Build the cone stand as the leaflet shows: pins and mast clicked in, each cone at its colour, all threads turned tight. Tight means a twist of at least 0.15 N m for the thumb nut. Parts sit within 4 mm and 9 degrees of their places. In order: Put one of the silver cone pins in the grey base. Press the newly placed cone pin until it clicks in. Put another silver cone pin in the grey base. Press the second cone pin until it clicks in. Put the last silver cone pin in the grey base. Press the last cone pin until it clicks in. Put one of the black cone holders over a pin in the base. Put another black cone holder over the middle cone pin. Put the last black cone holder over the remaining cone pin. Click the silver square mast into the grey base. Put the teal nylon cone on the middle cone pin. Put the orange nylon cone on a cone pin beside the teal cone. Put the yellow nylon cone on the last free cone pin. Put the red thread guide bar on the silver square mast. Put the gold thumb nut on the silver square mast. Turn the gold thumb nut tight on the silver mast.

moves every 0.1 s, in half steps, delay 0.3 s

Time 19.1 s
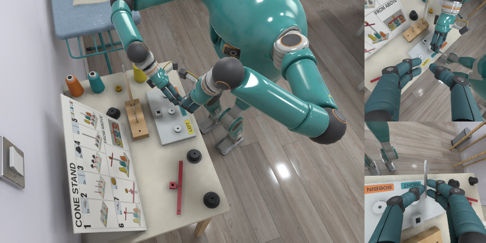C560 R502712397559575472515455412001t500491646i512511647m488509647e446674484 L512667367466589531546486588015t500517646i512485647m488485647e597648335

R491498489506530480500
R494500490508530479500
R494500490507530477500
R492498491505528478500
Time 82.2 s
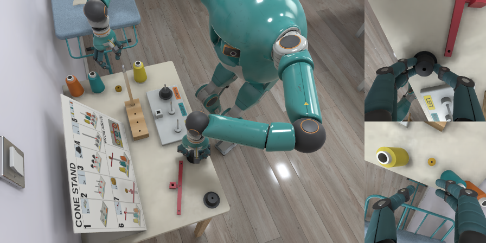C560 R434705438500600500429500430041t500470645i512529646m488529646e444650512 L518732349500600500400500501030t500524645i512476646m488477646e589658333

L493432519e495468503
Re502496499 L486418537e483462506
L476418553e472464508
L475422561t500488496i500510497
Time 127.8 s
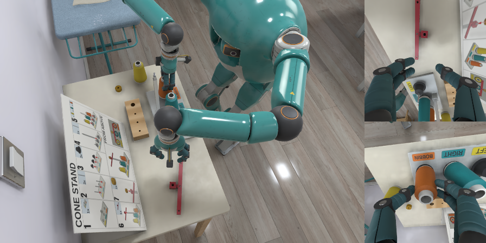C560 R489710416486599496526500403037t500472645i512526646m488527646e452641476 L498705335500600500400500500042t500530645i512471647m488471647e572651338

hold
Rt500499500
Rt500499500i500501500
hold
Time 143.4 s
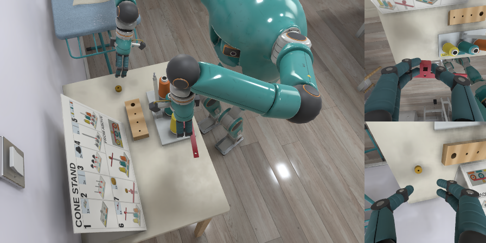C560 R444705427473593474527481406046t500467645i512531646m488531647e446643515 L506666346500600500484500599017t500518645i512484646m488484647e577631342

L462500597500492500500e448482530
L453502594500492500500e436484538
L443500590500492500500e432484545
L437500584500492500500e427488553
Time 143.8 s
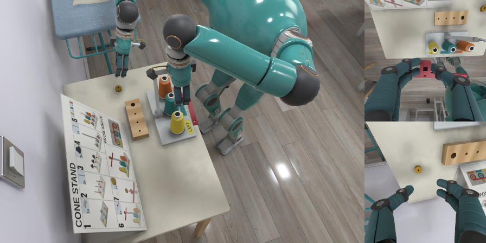C560 R444705427473593474527481406046t500467645i512531646m488531647e446643515 L503659367500600500477500597017t500518645i512484646m488484647e571623348

L443500574500492500500e436490552
L467502545
L489500516501498502500
L500500500
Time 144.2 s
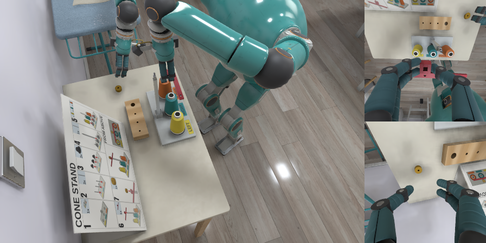C560 R443705427473593474527482406046t500467645i512531646m488531647e446643515 L490660387500600500471500596017t500518645i512484646m488484647e556619358

hold
hold
hold
L489508493502502499500
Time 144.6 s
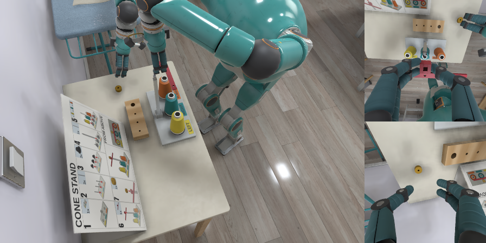C560 R444705427473593474527481406046t500467645i512531646m488531647e446643515 L486660393500600500468500595017t500518645i512484646m488484647e551619363

L481516488501502497500
L486514492
hold
L499500498
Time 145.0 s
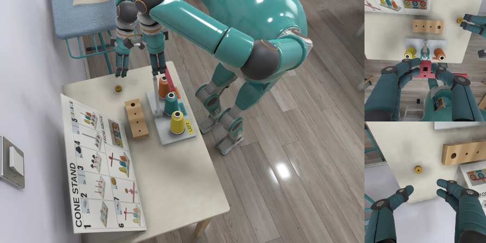C560 R444705427473593474527481406046t500467645i512531646m488531647e446643515 L484661392501600500469500595017t500518645i512484646m488484647e550620363

hold
hold
L498504501
L500508500
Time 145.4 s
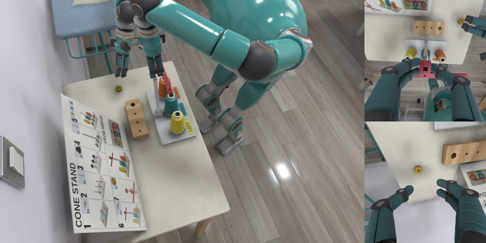C560 R444705427473593474527481406046t500467645i512531646m488531647e446643515 L483662391501600500469500595017t500518645i512484646m488484647e549621363

L500512500
L500512500
L500510500
L500510500
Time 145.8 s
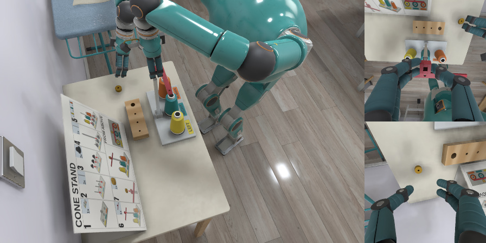C560 R443705427473593474527481406046t500467645i512531646m488531647e446643515 L483663391501600500469500595017t500518645i512484646m488484647e549621363

L500512500
L500512500
L500510500
L500510500500502500500
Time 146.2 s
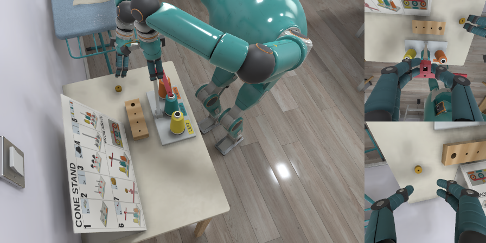C560 R443705427473593474527481406046t500467645i512531646m488531647e446643515 L483666391501600500469500595017t500518645i512484646m488484647e549622362

L500512500
L500512500
L500510500
L500510500
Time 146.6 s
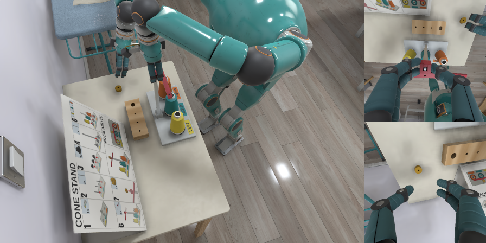C560 R443705427473593474527481406046t500467645i512531646m488531647e446643515 L483668391501600500470500595017t500517645i512484646m488484647e549623361

L500510500m500513495
L500510500
L500508500
L500500500
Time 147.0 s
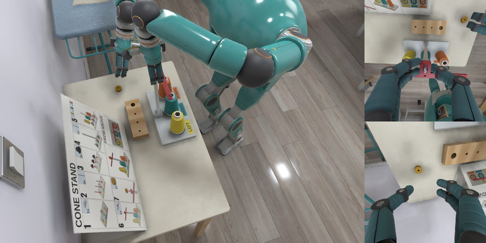C560 R443705427473593474527481406046t500467645i512531646m488531647e446643515 L483671391501600500470500595017t500517645i512484646m488484647e549624361

hold
hold
hold
hold
hold
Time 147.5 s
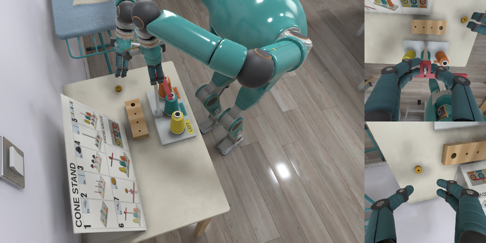C560 R443705427473593474527481406046t500467645i512531646m488531647e446643515 L483671391501600500470500595017t500518645i512484646m488484647e549624360

Lt500490496i500508498m500509497
Lt500497499i500502499m500503499
Lt500501500i500499500m500499500
Lt500502500i500498500m500498500
Lt500503500i500497500m500497500
Lt500504500i500496500m500495500
Lt500506500i500495500m500494500
Lt500504500
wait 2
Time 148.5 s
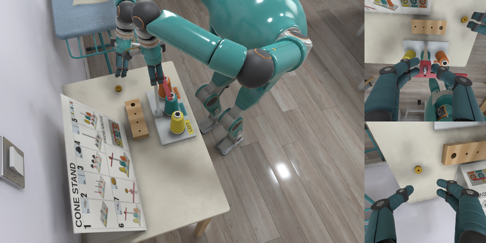C560 R443705427473593474527481406046t500467645i512531646m488531647e446643515 L483671391501600500470500595024t500521645i512480647m488480647e549624360

R500502500502496499500t500503500i500497500m500497500 L500492500
R496510500506484498500t500504500 L501460497
R490518499511472498500 L503434486
R490522499512468497500t500505499i500496499m500496499 L512450452
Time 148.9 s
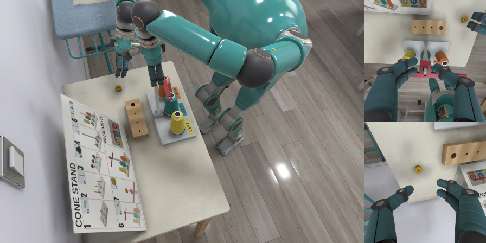C560 R444705427473593474528482406046t500467645i512531646m488531647e446643515 L483671391501600500470500595032t500525645i512477647m488476647e549624361

R492524498511466495500t500511497i500492498m500491498 L522480418
R491524496511466495500t500499500i500500501m500499500 L525496401
R489522497512466497500t500497501i500502501m500502501 L526498399
R490522499512466497500 L525498401e539506471
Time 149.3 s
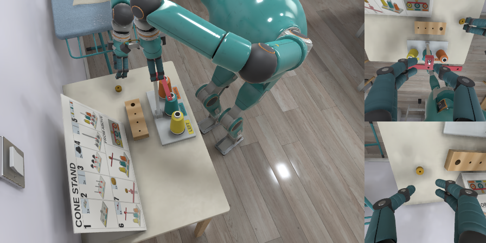C560 R442709427479595476544487411039t500471645i512528646m488528646e445645514 L484661386501600500470500595032t500525645i512476647m488476647e551621361

R490522499512468497500 L524502402500500500500
R490522499512468497500 L525510404
R490524499512466497500 L524524407
R490524499512466497500 L519548422
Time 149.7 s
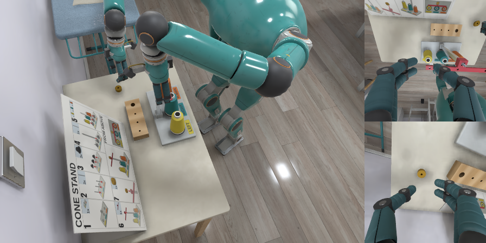C560 R440714427489598482567494426038t500472645i512527646m488527647e444648511 L491660362501600500470500595032t500525645i512476647m488476647e561624352

R492522498512466497500e499504472 L514572439
R491522496512466497500 L509590461
R491522496512466497500 L507598477501500502500e523536476
R490524499512468497500 L505600485
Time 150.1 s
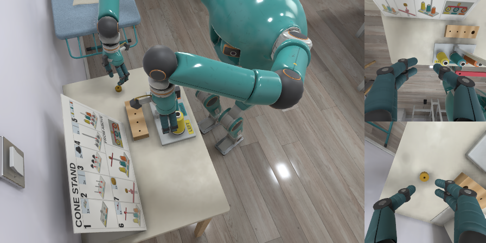C560 R438719427495599488582498443039t500471645i512527646m488528647e444651507 L495666344501600500470500595032t500525645i512476647m488476647e566629347

R492520498511470498500 L505600485
R496510500507482500500 L503600486
L503590486
R500500500500500500500 L503552493
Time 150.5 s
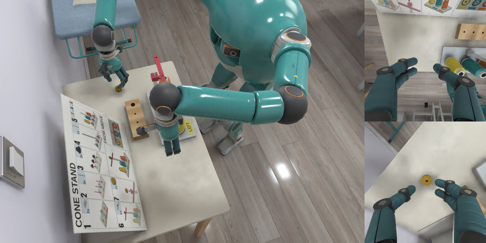C560 R436724427499600497594500466039t500471645i512528646m488528647e444653501 L497687338500600501470500595032t500525645i512476647m488476647e570637342

L502516499
hold
hold
R506516498m500499500
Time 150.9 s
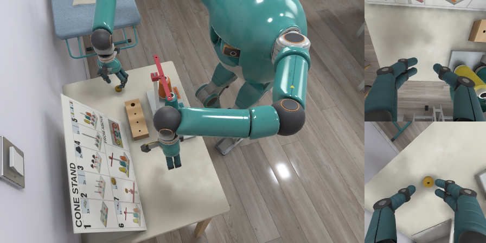C560 R436725427500600500596500473039t500471645i512528646m488528647e444653499 L498705335500600500470500595032t500525645i512476647m488476647e572645339

R511534498t500503499i500498499m500497499
R506540498t500502500i500498500m500497500
R502536499t500503500i500498500
R500522500t500506499i500495499m500495499
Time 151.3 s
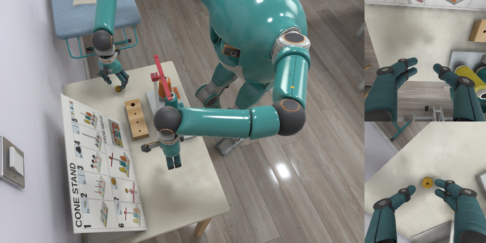C560 R436728427500600500596500473039t500471645i512527646m488527647e444654499 L498705335500600500470500595032t500525645i512476647m488476647e572645339

Rt500501500i500499500m500499500
Rt500499501m500501501
Rt500502501i500498501m500497501
Rt500503501i500497501m500496501
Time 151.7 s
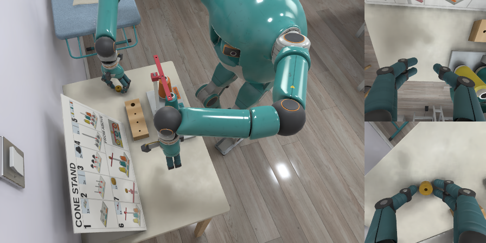C560 R437734426500600500596500473031t500476645i512524646m488524646e443658498 L498705335500600500470500595032t500525645i512476647m488476647e572645339

Rt500504500i500496500m500495500
Rt500505500i500495500m500494500
Rt500505500i500495500m500494500
Rt500505500i500495500m500495500
Rt500501500i500499500m500499500
Rt500505498i500497499m500496499
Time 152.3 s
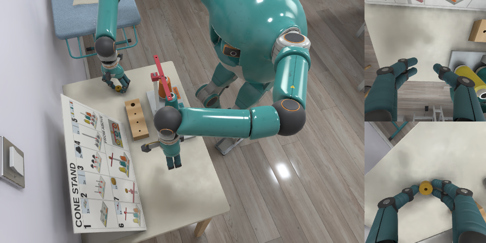C560 R437734426500600500596500473025t500479645i512521646m488520647e443658498 L498705335500600500470500595032t500525645i512476647m488476647e572645339

Rt500509496i500494497m500493497
Rt500512496i500492497m500491497
Rt500511496
Ri500492498m500491497
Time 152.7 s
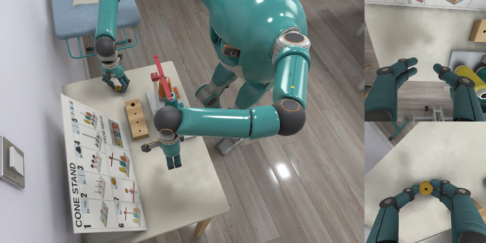C560 R437733426500600500596500473022t500480646i512519647m488519647e443658498 L498705335500600500470500595032t500525645i512476647m488476647e572645339

hold
hold
R503466498502496499500
R507428496502490499500e504464502
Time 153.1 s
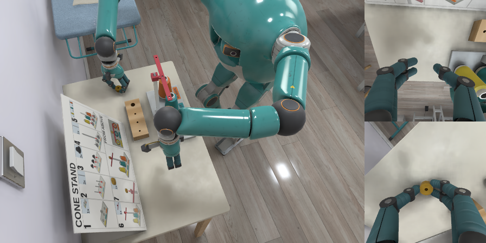C560 R437734426500600500596500473019t500482645i512518646m488518646e443658498 L498705335500600500470500595032t500525645i512476647m488476647e572645339

R514404489500480500500e508454497
R521400484500472500500e508456495
R524400482500468500500e510456489
R524402482500466500500e511458484
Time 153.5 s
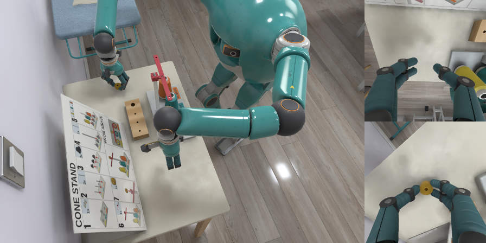C560 R438726426500600500597500477019t500482645i512518646m488518646e444654498 L498705335500600500470500595032t500525645i512476647m488476647e572645339

R523400481500468500500
R524402482500468500500 L500502500
R524402482500468500500
R524402482502468499500e520458471
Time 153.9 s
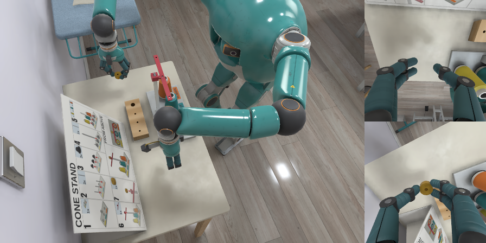C560 R443704422500600500600500500019t500482645i512518646m488518646e446644496 L498705335500600500470500595032t500525645i512476647m488476647e572645339

R524400482502468499500e523454469
R525400480500466500500e525458468
R528406477500466500500e527462464
R538416474500466500500e533456463
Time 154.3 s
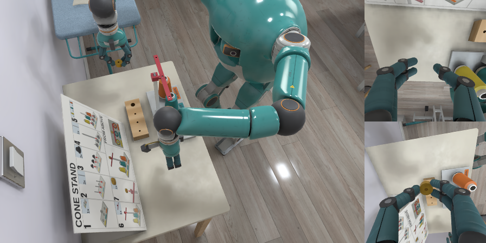C560 R448682418500600500597500525019t500482645i512518646m488518646e449636491 L498705335500600500470500595032t500525645i512476647m488476647e572645339

R552436463500466500500e539454457
R566460451501466502500e539468449
R575486443500466500500e535486443
R582502439500466500500e534496438
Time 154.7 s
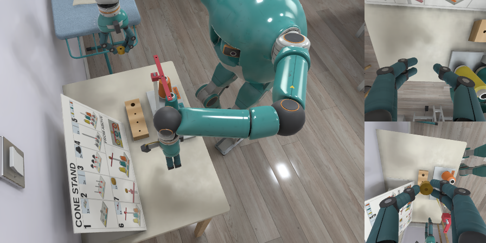C560 R455661413500600500587500549019t500482645i512518646m488518646e455626484 L498705335500600500470500595032t500525645i512476647m488476647e572645339

R582512439500468500500e536502437
R582516439498468501500e539504438
R580520443498470501500e541506441
R573520447499472498500e540508447
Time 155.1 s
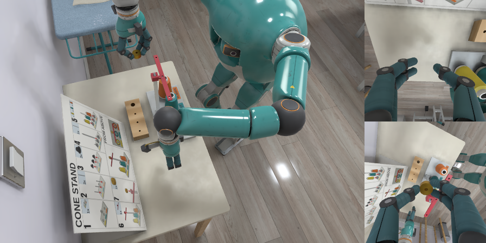C560 R471656401500600501571500570019t500482645i512518646m488518646e464622471 L498705335500600500470500595032t500525645i512476647m488476647e572645339

R544512468499482498500
hold
hold
hold
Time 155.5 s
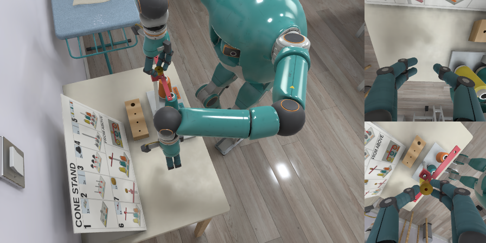C560 R488660388500600500553500585019t500482645i512518646m488518646e473623457 L498705335500600500470500595032t500525645i512476647m488476647e572645339

hold
hold
R485504510
R471508518
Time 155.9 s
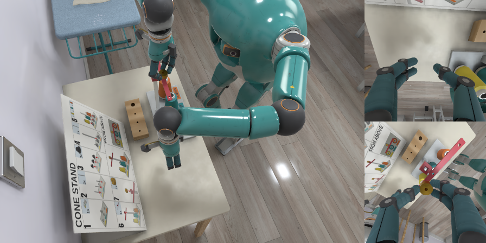C560 R490661387500600500550500586019t500482645i512518646m488518646e474623456 L498705335500600500470500595032t500525645i512476647m488476647e572645339

R465510520
R468508517498500501500
R483504511
hold
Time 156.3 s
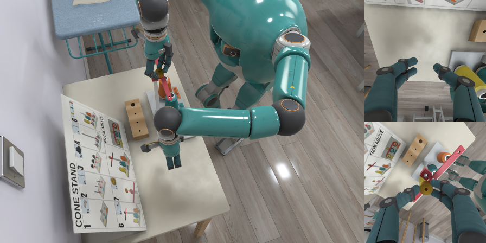C560 R486662389500600500551500586019t500482645i512518646m488518646e471624459 L498705335500600500470500595032t500525645i512476647m488476647e572645339

R500500500
hold
hold
R498504501
R498508501
